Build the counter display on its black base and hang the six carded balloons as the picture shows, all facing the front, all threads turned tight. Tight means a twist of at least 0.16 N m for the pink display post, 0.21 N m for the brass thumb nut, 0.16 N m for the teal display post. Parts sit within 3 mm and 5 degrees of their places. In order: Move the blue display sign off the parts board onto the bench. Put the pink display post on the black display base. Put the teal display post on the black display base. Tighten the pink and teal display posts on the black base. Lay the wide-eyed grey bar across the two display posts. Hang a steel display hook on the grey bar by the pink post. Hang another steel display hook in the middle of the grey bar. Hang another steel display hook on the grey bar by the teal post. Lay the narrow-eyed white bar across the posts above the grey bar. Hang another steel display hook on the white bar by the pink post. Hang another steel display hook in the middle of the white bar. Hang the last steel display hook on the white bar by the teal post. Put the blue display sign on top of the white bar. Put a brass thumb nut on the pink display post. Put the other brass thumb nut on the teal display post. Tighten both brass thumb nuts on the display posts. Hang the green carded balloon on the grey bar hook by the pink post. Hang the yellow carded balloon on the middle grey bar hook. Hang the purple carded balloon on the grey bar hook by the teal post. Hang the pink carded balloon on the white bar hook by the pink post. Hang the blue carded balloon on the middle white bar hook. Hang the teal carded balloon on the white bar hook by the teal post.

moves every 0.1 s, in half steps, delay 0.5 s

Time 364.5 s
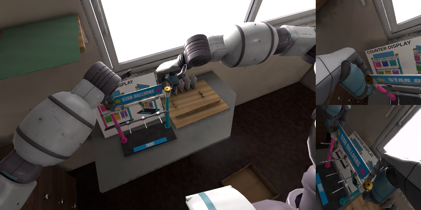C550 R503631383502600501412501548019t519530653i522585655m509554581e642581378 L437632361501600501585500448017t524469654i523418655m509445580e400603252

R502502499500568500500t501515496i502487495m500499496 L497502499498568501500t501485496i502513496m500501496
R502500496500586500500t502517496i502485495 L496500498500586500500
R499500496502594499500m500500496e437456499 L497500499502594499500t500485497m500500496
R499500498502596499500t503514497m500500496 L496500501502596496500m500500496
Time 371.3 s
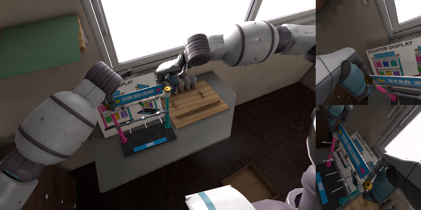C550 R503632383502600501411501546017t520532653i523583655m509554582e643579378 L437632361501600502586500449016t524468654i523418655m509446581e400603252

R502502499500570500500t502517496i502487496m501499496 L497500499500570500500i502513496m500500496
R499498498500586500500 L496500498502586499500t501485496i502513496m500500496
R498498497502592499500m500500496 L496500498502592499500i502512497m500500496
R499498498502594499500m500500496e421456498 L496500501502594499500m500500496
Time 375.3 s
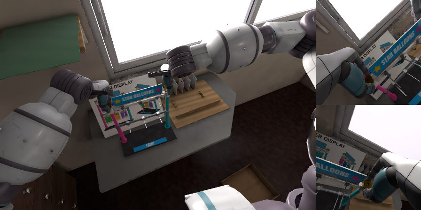C550 R504632383499600500486500599010t520536653i524579654m509554581e623571377 L437632361500600500509500400012t524465653i524422654m509445580e400599229

R497500502499428498500t500500499i500501500 L499500498500428500500i500499500
R499500503500412500500t500499500e582532503 L503498501500412500500t500501500
R502502503499408503500t500499500i499502500 L506500501498406501500i500499500e498514586
R502500503498410504500e569526499 L504498502499410503500t501501500
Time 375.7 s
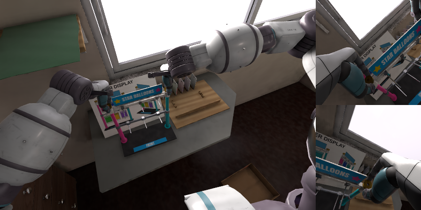C550 R504632383500600500486500599012t520535653i524580654m509555580e623571377 L437632361500600500509500400013t524466653i524421654m509444579e400599229

R499500503497414502500i500501500m500500501e554522497 L503498501498416504500
R497496502498430504500t502504500i500498500m499500513 L501498497497430502500t498497500i499501500m499501514
R497504499498462504500t502506500i500496500 L501502497497460502500t498499500i500503500
R498502501498488501500t502502500 Lt498499500i499500500
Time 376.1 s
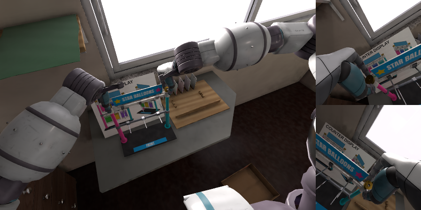C550 R503632383502600501440500580015t520533653i524581655m509554580e636576378 L437632360501600501555500417015t523467653i524419654m509444579e400601239

Rt500501499i500496500 Lt500494499i501505499m500500502
R499502498498512501500t500504499i500499500 L499500498498514501500t501488497i501510497m500500496
R500502500498542501500t501510498i501494498m500500498 L498502501498544501500t501486497i502513497
R502500499500570500500t502515497i502489497m500499496e474478501 L498502501500570500500m500500496
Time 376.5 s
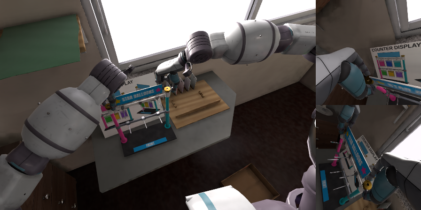C550 R503631383501600501408500538014t521533653i524582655m509553587e643580378 L437632360501600501590500457015t523467653i523418655m509446586e401603254

R499498496502586499500t502516496i502487496 L497500499502586499500t501486497i502512497m500500496
R498500497502592499500m500500496e437460499 L497502499502592499500m500500496
R499500498502594499500m501500496 L497502502501594497500m500500496
R499498498503592498500m501500496 L497502502502592496500m500500496
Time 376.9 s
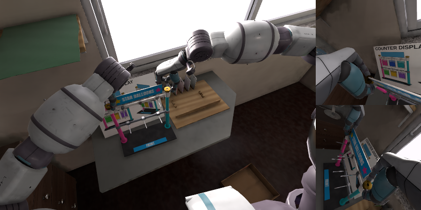C550 R503632383500600500409500542013t521533653i523579655m508554593e643579377 L437632361500600500588500453012t522465653i523420654m508446590e400603251

R497498499503570498500t505513497m500500496 L497502502504568495500
R497498499503534498500 L497500502505534497500m500500496
Rm500500496
hold
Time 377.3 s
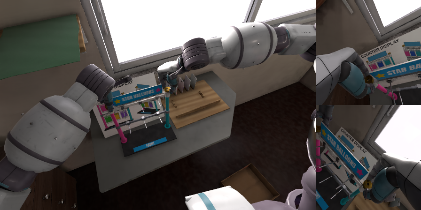C550 R504632383500600499449501586010t519536653i524579654m508554588e632573377 L437632361498600499546500411012t523465653i523420654m508446585e400601235

Ri501488497 L498502501t499487497m500499499
Rt502506499i501494499 Lt500494499i501505499
Rt499500500i501500500m500500502 Lt501500500i500499500m500500501
R497500502500478500500t500499500i501500500e522498500 L498502501500476500500t500501500
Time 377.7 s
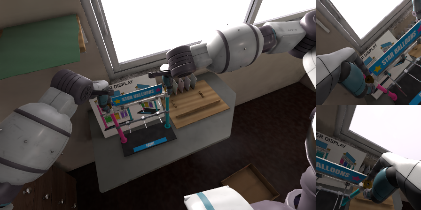C550 R504632383499600500486500599010t519536653i524579654m509554584e623571377 L437632361499600500509500400012t524465653i524420654m508446581e400599229

R497500502499442498500i500501500 L499502498498442501500i500499500
R499500503497418499500t501500500e582524503 L502500499498418501500t500501500i500499500
R502502503498408501500t501500500i499501500 L506500501500408500500t500501500i500498500
R501500504499408503500t500499499i500502499e575536500 L506498501500408500500m500500501e500514589
